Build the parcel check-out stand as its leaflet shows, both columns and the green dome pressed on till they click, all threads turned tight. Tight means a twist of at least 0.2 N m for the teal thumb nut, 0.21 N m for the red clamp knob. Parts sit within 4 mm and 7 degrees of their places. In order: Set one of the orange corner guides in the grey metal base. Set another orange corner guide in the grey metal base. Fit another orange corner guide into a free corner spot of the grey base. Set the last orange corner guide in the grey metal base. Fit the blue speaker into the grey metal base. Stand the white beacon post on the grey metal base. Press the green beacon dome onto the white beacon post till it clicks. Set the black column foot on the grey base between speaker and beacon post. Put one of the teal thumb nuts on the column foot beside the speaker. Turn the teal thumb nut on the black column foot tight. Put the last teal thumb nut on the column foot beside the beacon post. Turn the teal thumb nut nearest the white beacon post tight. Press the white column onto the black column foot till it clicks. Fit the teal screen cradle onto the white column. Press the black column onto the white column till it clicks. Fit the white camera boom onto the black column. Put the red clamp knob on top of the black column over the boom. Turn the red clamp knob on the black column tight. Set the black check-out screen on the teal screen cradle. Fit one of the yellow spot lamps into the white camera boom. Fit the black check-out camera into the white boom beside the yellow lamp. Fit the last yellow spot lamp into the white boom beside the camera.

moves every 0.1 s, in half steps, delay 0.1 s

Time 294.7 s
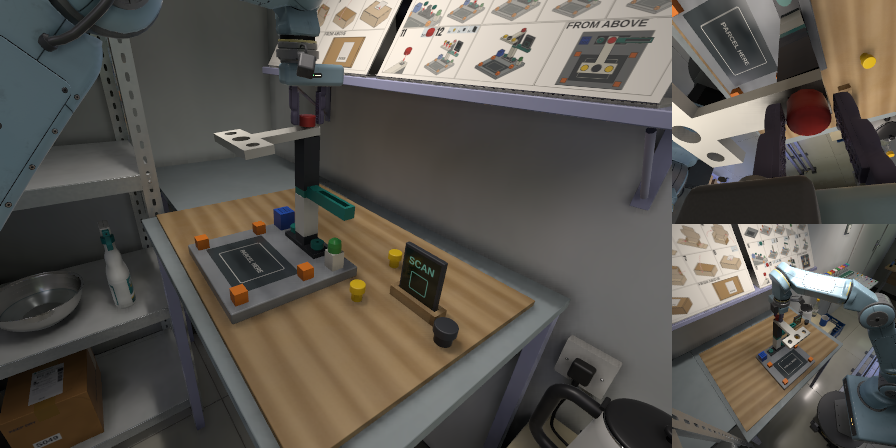C526 R486529402500600499585501552035e450486329

R513500492502400501500
R513500494500400500500
R514500496500400500500
R515500501500402500500
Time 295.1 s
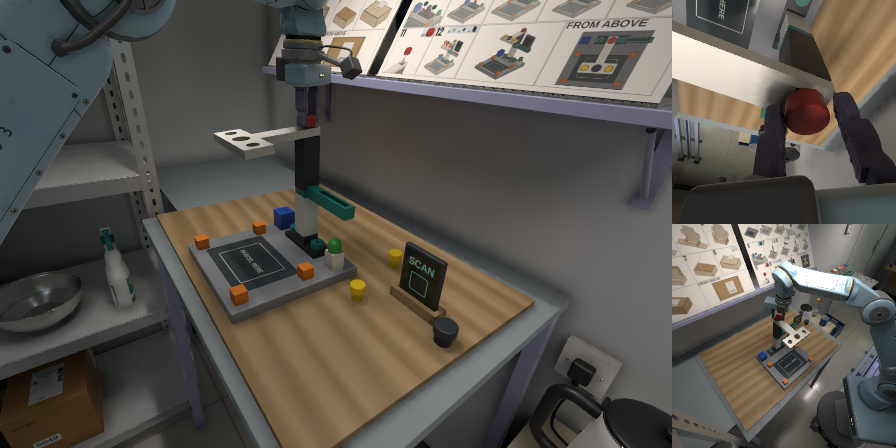C526 R489529400500600499527501596035e455486326

R510500503500448500493
R499500504500524500500
R488500504500580500500
R486500504500600500500
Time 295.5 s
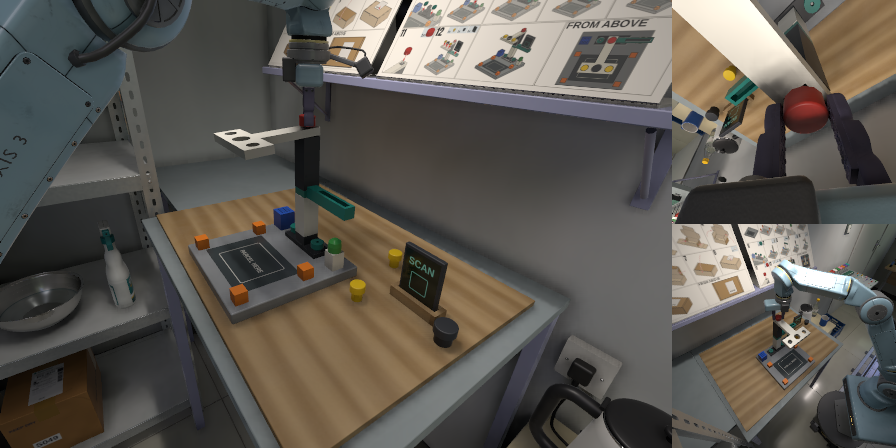C526 R490529400500600499494501600030e457487326

R485500506500602500497
R487500508500602500500
R488500511502604501500
R491500514500604500500
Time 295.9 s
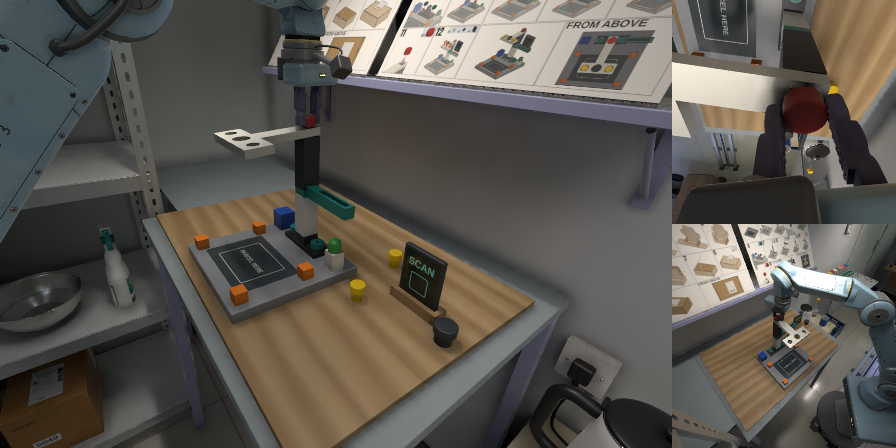C526 R488529401500600499556501583030e453486328

R492500516500606500500
R496500518500608500500
R498500518500610500500
R503500518501608498500
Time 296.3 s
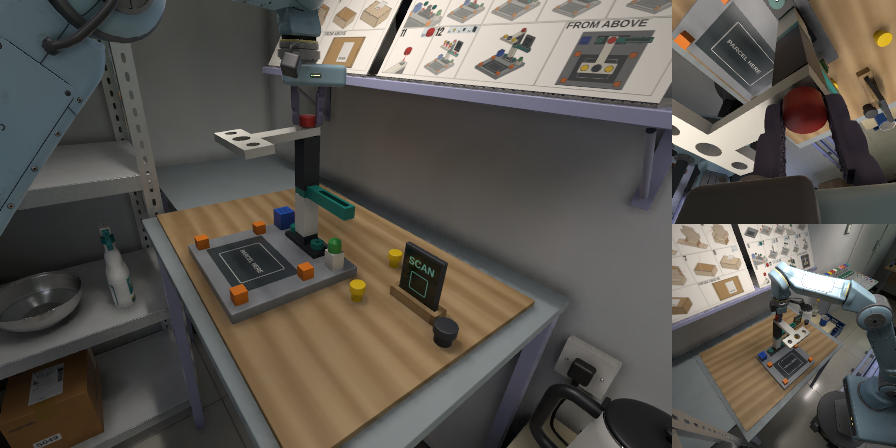C526 R486529403499600499600501508030e449487332

R505500516501610498500
R510500516500612500500
R512500514500612500500
R513500513501612498500
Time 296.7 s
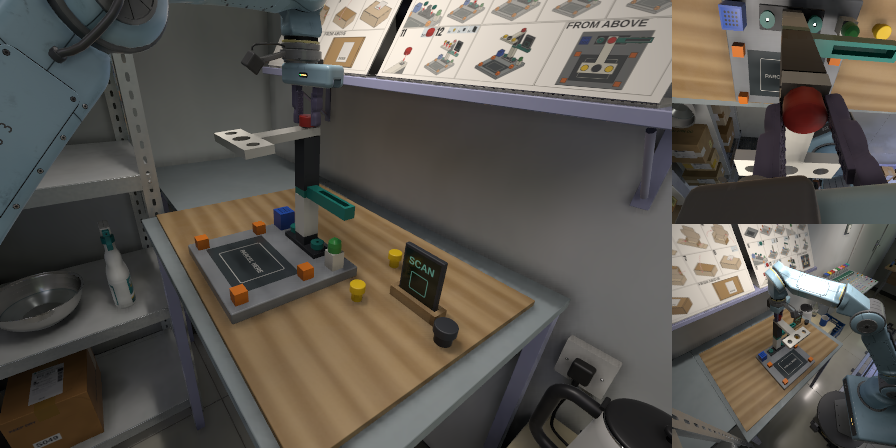C526 R487529406499600499573500432030e448490337

R516500509501614498500
R517500506501612498500e504512512
R516498501500610500500
R517498499500610500500
